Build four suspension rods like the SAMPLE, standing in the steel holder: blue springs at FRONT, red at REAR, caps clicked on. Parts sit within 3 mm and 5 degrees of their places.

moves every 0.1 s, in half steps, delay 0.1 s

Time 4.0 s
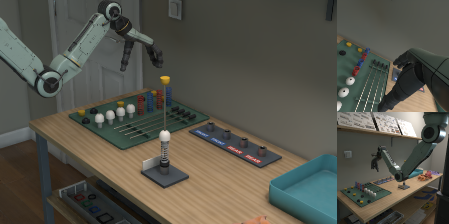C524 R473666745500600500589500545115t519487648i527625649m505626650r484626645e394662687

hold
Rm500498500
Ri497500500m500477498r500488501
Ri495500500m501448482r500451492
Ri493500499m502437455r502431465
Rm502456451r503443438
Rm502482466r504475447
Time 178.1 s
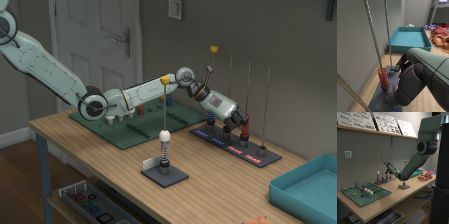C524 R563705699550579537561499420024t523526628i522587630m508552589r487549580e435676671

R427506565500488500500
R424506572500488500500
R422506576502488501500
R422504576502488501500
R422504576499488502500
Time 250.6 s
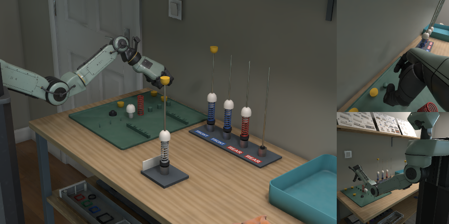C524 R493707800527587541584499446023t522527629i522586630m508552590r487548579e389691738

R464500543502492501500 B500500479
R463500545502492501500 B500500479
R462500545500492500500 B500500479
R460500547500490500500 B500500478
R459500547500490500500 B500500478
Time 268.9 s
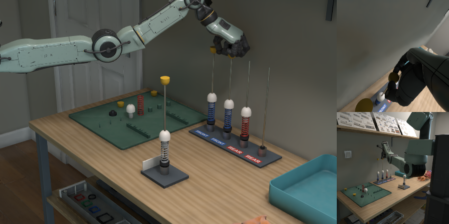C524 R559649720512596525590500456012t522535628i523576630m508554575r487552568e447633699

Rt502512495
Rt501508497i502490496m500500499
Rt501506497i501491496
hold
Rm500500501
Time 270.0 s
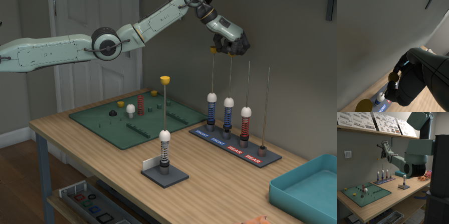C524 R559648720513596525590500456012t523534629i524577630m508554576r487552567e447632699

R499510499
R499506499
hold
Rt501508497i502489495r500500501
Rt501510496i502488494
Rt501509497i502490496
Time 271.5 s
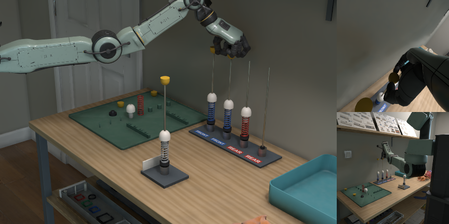C524 R559650720513596525590500456020t523528629i523582630m508554577r487551568e447634699

Rm500499508r500499507
Rm500500505r500500505
Rm500501503r500500503
Rr500500502
Rm500500501
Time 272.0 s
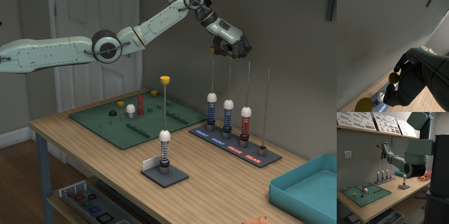C524 R559650720513596525590500456024t522526629i522586630m508553589r487549579e447634699

R499498499m500500501
R490500490
R480502481
R468506475
R458510474
R449528490
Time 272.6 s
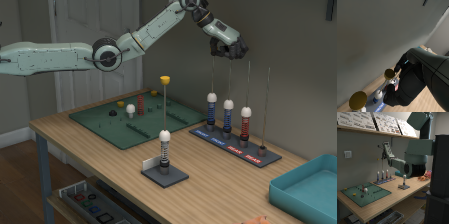C524 R554650716513596525590499455024t522526629i522586630m508553589r487549579e447643697

R444546516503498500500
R440562537
R439570547504500501500
R438574551504500501500
R436572555503498500500
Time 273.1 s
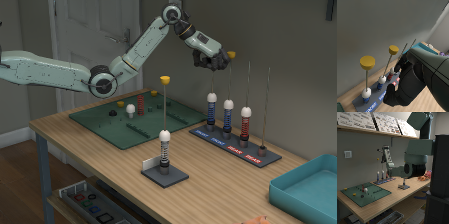C524 R539663721515595527590499456024t522526629i522586630m508553589r487549579e441669700

R438570562503498500500
R444566571504500501500
R448562578504500501500
R453558582504498498500
R457552586504498498500
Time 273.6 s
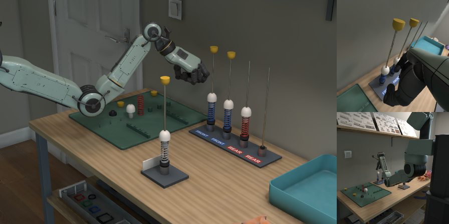C524 R522682738516594531590500456024t522526629i522586630m508553589r487549579e427690708

R461546590504500498500
R464542593504500498500
R466542594506498500500
R466542594504500498500
R466542591504500498500
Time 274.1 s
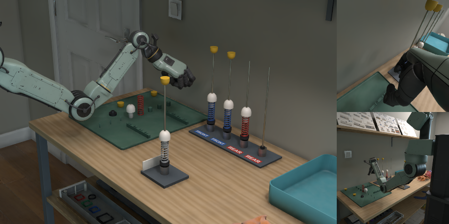C524 R512694761517592534590500456024t522526629i522586630m508553589r487549579e416698719

R466540591506498497500
R466542594506500497500
R466542594506500497500
R466542594
R466542591504500498500
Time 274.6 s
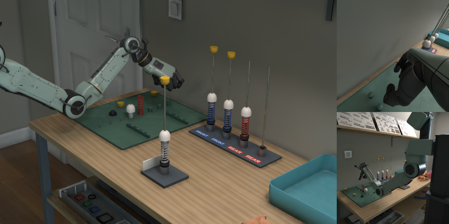C524 R501707790519590539590500456024t522526629i522586630m508553589r487549579e406701729

R466540591506500497500
R466540594506498497500
R466540594506498497500
R467538590506500497500
R470536581506500497500
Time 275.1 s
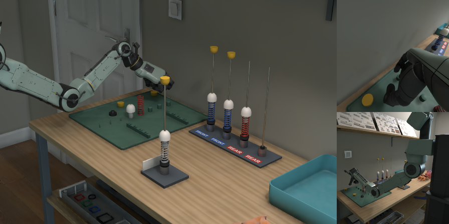C524 R491718816520588542590500457024t522526629i522586630m508553589r487549579e399697739

R476528566
R484518543504500498500
R492508523
hold
hold
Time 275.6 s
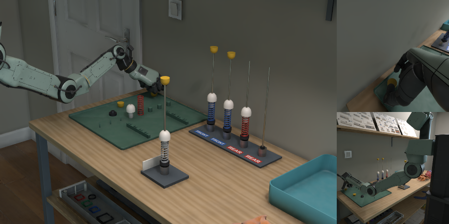C524 R485725832522587545590500457024t522526629i522586630m508553589r487549579e395692746

hold
R500500500
R500504500
R500510500
R500520500
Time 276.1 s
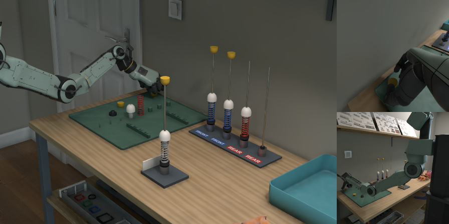C524 R485726832522586545590500457024t522526629i522586630m508553589r487549579e395692746

R501530501
R501530501
R500524500
R499514499
hold
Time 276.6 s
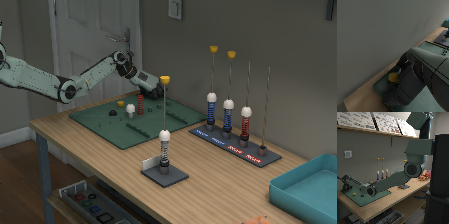C524 R486733832522587545590500457024t522526629i522586630m508553589r487549579e395693746

hold
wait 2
Rt500504500i500497500
Rt500505500i500495500
hold
Ri500495500
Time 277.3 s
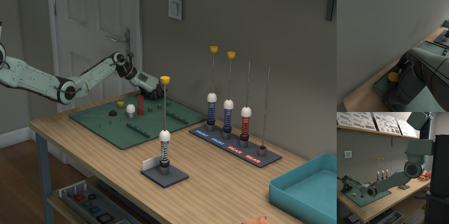C524 R485733832522586545590500457019t522529629i523584630m508553589r487549579e395693746

Rt500501500i500495500
Rt500502500i500495500
Rt500503500i500498500
Rt501502499i501497499
Rt501509496i502491495m500500497r500500497
Rt502515493i503484492m500500496
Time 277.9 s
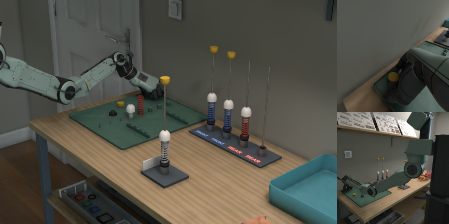C524 R485733832522586545590500457014t522532629i523578631m508553589r487549579e395693746

R500494500t502516493i503484492m500500496r500500496
R500484500t502517494i503483493m500500496r500500497
R503470497t501517494m500500496r500500497
R505454491m500500496r500500497
R516450474m500500496r500501497
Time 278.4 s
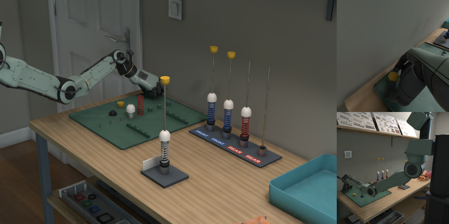C524 R485731832522587545590500457011t523534628i524576630m508553584r487549574e395693746

R528456453m500500496r500501497
R538464437
R545464429m500501497r500501497
R546464425500502500500
R546464425
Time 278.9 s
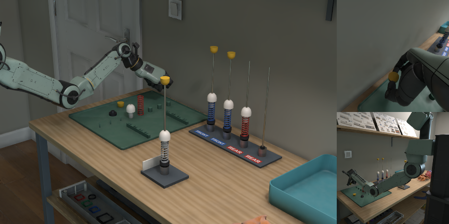C524 R494718819522586545590500457011t522534629i524576630m508553577r487550570e400696739

R542466430r500501499
R537470438
R528478453
R519486468
R511492483500502500500
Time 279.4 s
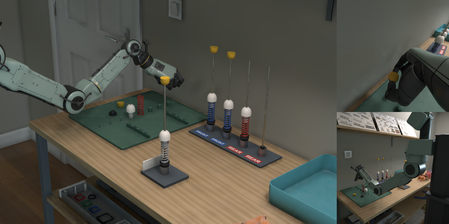C524 R505709801522586545590500456011t522534629i524576630m508554576r487551568e406698732

hold
hold
hold
hold
R500496500
R500482500e500482500
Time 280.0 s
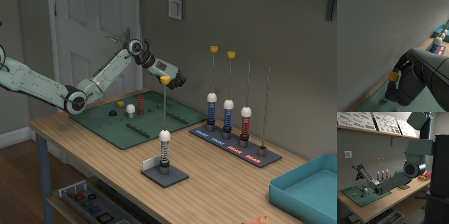C524 R507708799522586545590500456011t522534629i524576630m508554576r487552568e407698731

R500466500e500464500
R500452500e501454501
R499450499e503454503
R500452500e501456501
R500458500e501458501
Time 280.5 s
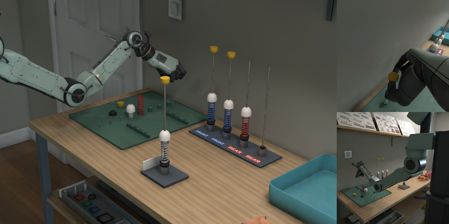C524 R507698799522586545590500456011t522534629i524576630m508554576r487551568e407688731

R500468500e499462499
R500484500e497476497
Rt503517492
hold
hold
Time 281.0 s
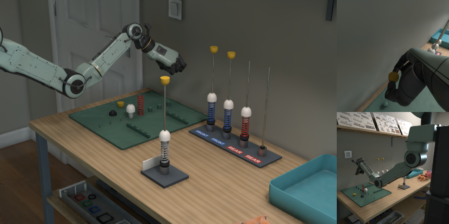C524 R507691799522586545590500456011t522534629i524576630m508554576r487551568e407681731

hold
R501494487
R502488472
R506480445
R508472422
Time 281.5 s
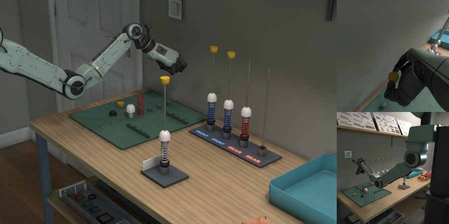C524 R507691797522586545590500456011t524535628i524577630m508554576r487551568e407682729

R507468408
R510466399499502501500
R511462398
R513464399
R516464399
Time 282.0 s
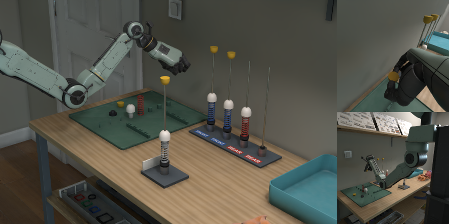C524 R510681770523586545589500455011t524535628i524577630m508554576r487551568e411687718

R520462400
R529460403501502501500
R536460404
R540458408
R547458412499502501500
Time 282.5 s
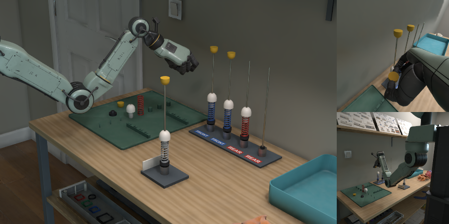C524 R516672746523586545589501454011t524535628i524577630m508554576r487551568e419685705

R556458418
R562458421
R567458426500502500500
R572458433
R578458439
